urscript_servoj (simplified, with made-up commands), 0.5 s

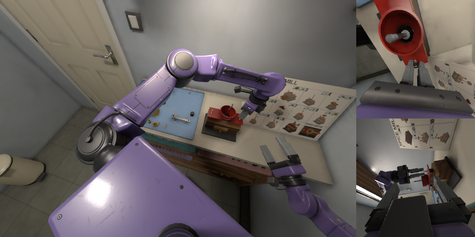R joints 102 72 39 124 96 -41 -93, 490 -147 179, 67 74 0, 0 0 -100, 94. L joints 103 5 65 63 -40 -91 -18, 578 5 151, 0 0 -100, 99 -12 0, 15. Torso joints 810. Base. Head 40 58. Camera 103 44 661, 41 34 -85, 64 -77 0
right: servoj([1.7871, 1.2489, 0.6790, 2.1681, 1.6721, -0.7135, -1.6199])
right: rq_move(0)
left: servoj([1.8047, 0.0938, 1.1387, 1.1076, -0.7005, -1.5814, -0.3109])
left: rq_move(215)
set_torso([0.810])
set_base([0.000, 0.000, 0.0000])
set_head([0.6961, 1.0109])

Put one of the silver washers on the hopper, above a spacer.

left: servoj([1.7850, 0.0903, 1.1271, 1.1051, -0.7200, -1.5542, -0.3209])
left: rq_move(230)
set_base([0.000, 0.000, 0.0006])
